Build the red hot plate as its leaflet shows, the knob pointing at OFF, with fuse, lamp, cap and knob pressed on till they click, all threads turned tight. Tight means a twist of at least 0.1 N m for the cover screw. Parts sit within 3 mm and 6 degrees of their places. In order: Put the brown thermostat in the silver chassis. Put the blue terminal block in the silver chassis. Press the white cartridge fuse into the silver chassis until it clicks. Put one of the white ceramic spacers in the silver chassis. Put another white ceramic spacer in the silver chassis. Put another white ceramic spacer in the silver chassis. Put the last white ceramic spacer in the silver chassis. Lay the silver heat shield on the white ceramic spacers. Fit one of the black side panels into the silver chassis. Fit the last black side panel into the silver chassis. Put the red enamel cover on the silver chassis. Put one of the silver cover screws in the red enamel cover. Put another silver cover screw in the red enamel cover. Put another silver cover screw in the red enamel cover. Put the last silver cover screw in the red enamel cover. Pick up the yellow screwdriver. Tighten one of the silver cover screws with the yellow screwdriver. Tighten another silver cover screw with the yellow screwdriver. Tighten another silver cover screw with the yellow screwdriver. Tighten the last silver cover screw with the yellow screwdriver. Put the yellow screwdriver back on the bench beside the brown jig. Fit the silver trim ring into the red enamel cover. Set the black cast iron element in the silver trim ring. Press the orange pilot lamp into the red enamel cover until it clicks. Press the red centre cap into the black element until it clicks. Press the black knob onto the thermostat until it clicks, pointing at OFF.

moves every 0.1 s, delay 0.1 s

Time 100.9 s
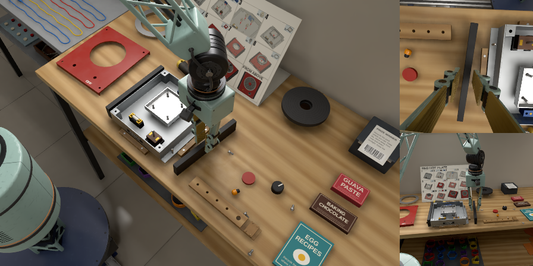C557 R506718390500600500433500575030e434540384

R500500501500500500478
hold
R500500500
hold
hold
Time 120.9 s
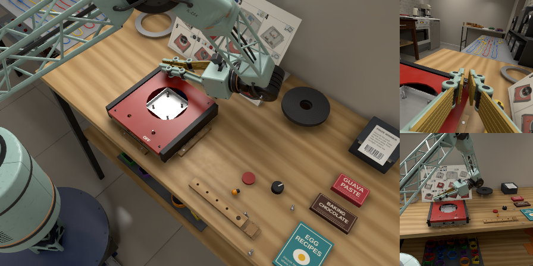C557 R476712457414526544546500589009e480594405

R500506500
R500506500
hold
hold
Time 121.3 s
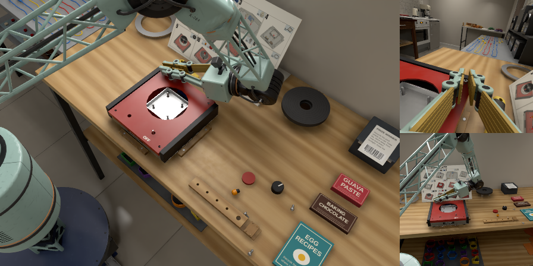C557 R476714457414526545546500589009e481597405

R500500500
hold
R500500500500500500510
R500500500500500500508
hold
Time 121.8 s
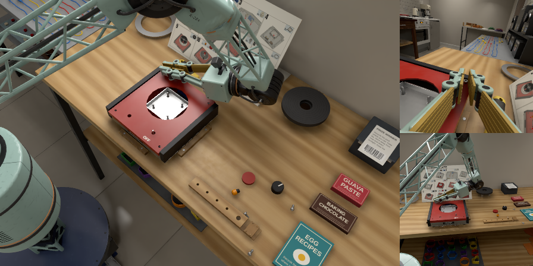C557 R476714457414526544546500589009e481597405

hold
R500498500
R502487498
R505477493499498498500
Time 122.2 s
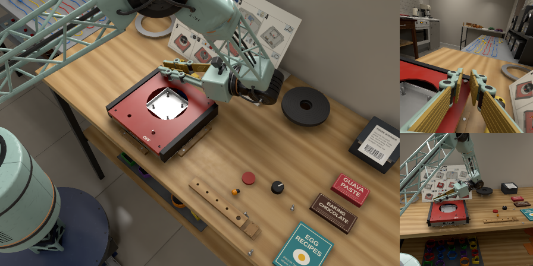C557 R477714457414526544546500589017e481597405

R517479477497491492500
R529488462495484488500
R537496452495479485500
R538500449495478484500
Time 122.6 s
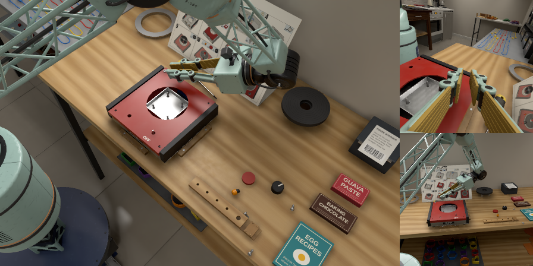C557 R486706444413539530532499595017e478589403

R539501447496477483500
R539502447498477482500
R539502448499476481500
R540501448499476481500
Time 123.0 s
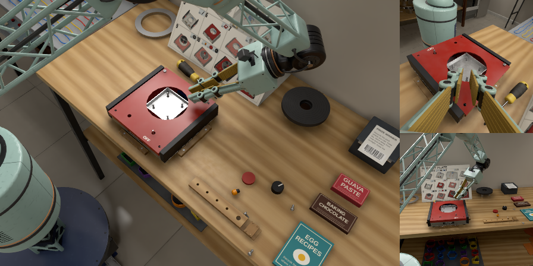C557 R502706421421561503502498600017e476586402

R541501447500476481500
R541501447502477481500
R540500447504476481500
R540500448505476481500
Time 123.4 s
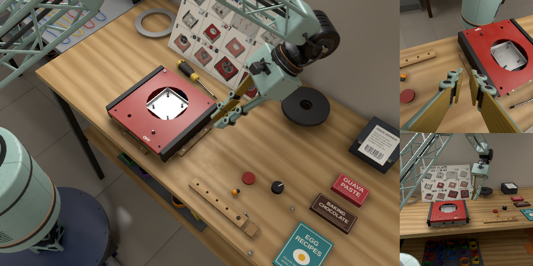C557 R519707398441579484470497595017e471578398

R541501448506477481500
R542500448508477481500
R541500448509478482500
R540500448510478483500
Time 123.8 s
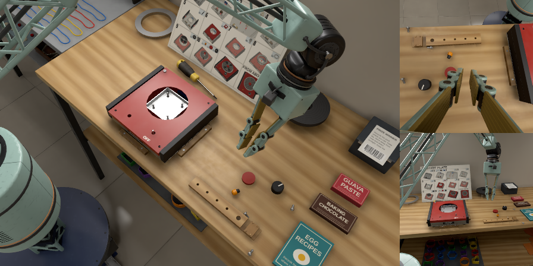C557 R537707376468593480440497580017e464568387

R541500448512478484500
R540500448513478486500
R538503450513479487500
R535508454513481488500
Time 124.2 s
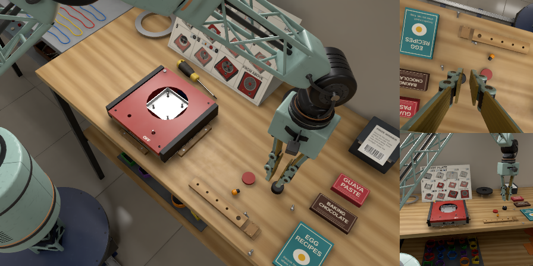C557 R554707354491599492418497556017e460563370

R527519464510486491500
R518532477507491494500
R509534490503495496500
R503526496
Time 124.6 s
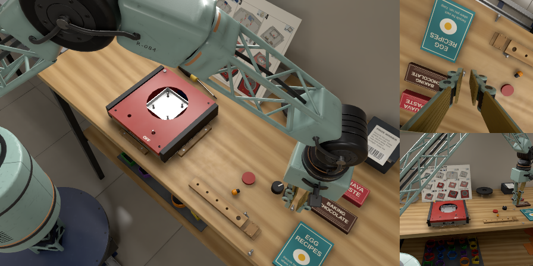C557 R563717340500600505408498540017e464569355

R500514501
R500507500
R499501500
hold
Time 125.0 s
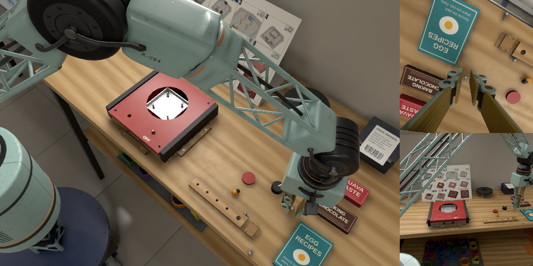C557 R564722340501600505408499539017e466572353

R500501500
R500508500500501500500
R500516500500502500500
R500517499
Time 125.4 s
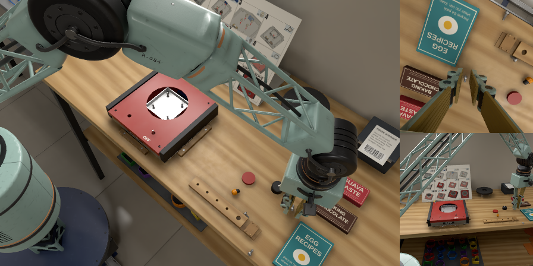C557 R564724340502600505408500540017e466572353

R500512499
R500506500
hold
hold
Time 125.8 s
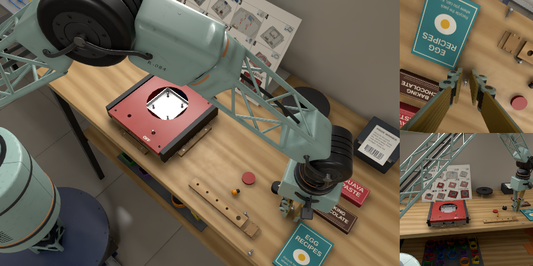C557 R564728340502600505409500541017e468575353

R500501500500500500491
R500501500500500500491
R500501500501500500491
R500501501501500500485
hold
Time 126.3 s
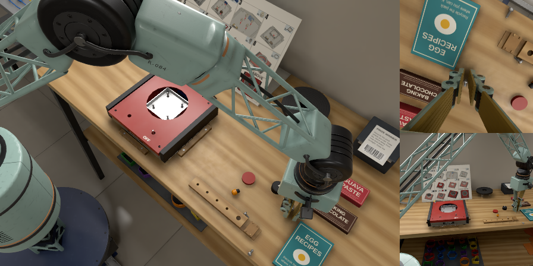C557 R564728340502600505409500541010e468575353

hold
hold
hold
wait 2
R499487500
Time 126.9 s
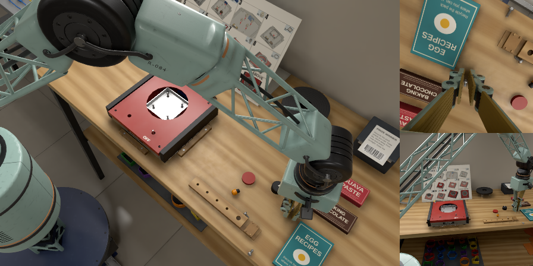C557 R564728340502600505409500541009e468575353

R498472502499499500500
R491458512495496502500
R484458525489492504500
R475469537483489506500
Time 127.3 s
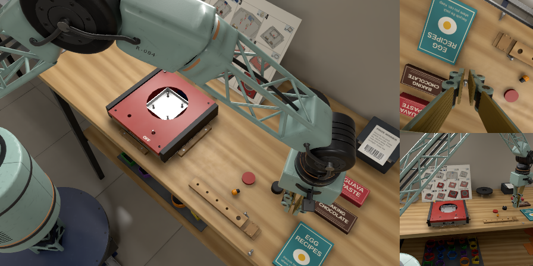C557 R562718342502600503408501539009e463568356

R471484545479486507500
R469494548478485507500
R469495548477485506500
R470495546478486504500
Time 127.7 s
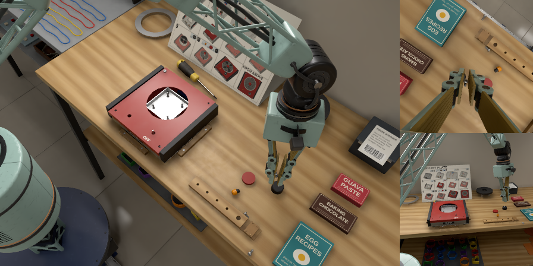C557 R550709360497597477402502519009e456559378

R471496546479486503500
R470496545479486502500
R471496545479486500500
R471496545480487499500
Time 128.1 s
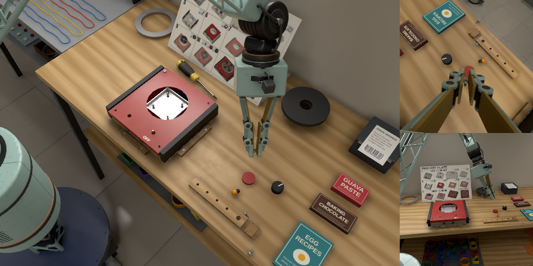C557 R538707380503585448400501497009e450555403

R471496545480487498500
R472496544480487497500
R472496544481487496500
R472496544481487495500
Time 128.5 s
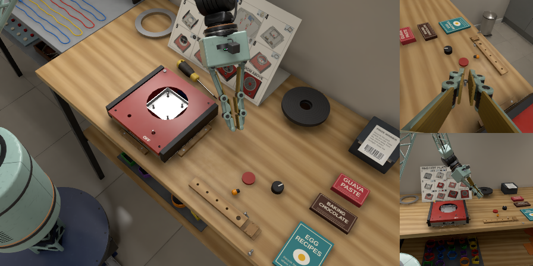C557 R527705397517569430402501478009e442557427

R472497544481487494500
R472499544481487493500
R472504543482488492500
R477512538485489492500
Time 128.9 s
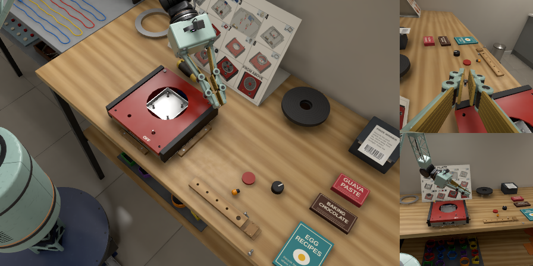C557 R513703418540543419410501455009e434563451

R487520521491494495500
R495522506
R500514500
R500504500
